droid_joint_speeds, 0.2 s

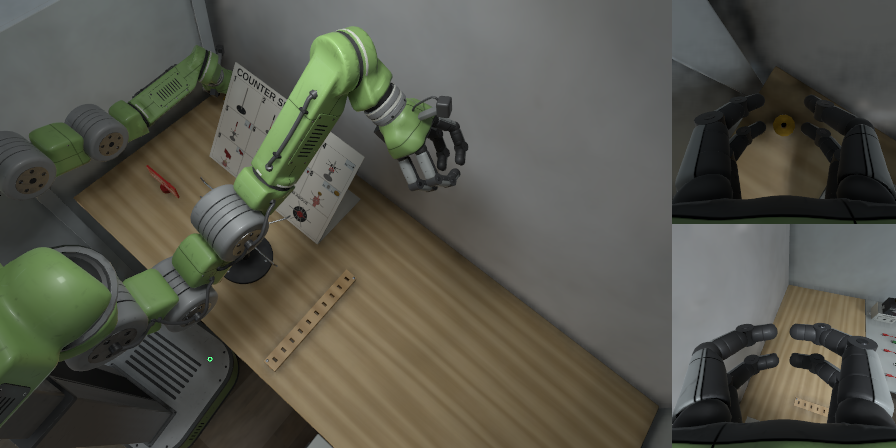R joints 15 40 80 21 84 129 -100, 564 -518 1346, 14 -81 -57, -98 -18 0, 11, tips 19 -14 130, 18 14 130, -18 14 131, -18 -14 131. L joints -5 46 12 33 144 76 -80, 784 199 868, 46 19 -87, 39 -92 0, 43, tips 18 30 147, 18 -30 147, -18 -30 147, -18 30 147. Torso joints 709. Base. Camera 119 -524 1938, 40 17 -90, 54 -84 8

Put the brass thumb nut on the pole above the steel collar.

[0.00, 0.00, 0.00, 0.00, 0.00, 0.00, 0.00, 0.91, 0.000, 0.000, 0.000, 0.000, 0.000, 0.000, 0.000, 0.000, 0.000, 0.000, 0.000, 0.000, 0.00, 0.17, -0.25, -0.18, 0.07, -0.31, 0.18, 0.66, 0.000, 0.000, 0.000, 0.000, 0.000, 0.000, 0.000, 0.000, 0.000, 0.000, 0.000, 0.000, 0.000, 0.000, 0.000, 0.00]
